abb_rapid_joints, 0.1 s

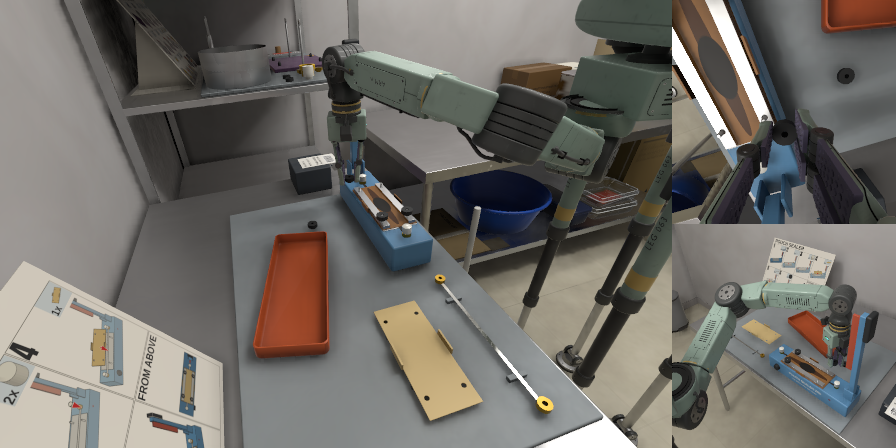R joints -43 112 80 95 67 97 -140, 722 -70 932, 0 0 -100, 100 -8 0, 22. Torso joints 562. Base. Camera 749 674 1281, 2 -84 -55, -100 2 -6
MoveAbsJ [-43.3,111.8,80.4,94.8,66.9,97.0,-140.2], vmax, fine, tool0;
g_MoveTo 21.6;
Set_torso [562.3];
Set_base [0.0,0.0,0.0];

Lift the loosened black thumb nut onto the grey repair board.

MoveAbsJ [-38.2,109.3,80.4,86.4,70.8,100.1,-112.5], vmax, fine, tool0;
g_MoveTo 0.2;
Set_base [0.1,0.0,0.0];
